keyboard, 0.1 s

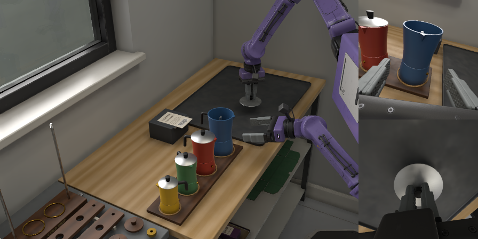R 259 866 1571, 0 100 0, 98 0 18, 14. L 210 818 1244, -90 23 36, 37 0 93, 94. Camera 940, -2 52 85, 100 5 0

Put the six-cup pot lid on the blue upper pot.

R> a10 r15 s18 q2 x14
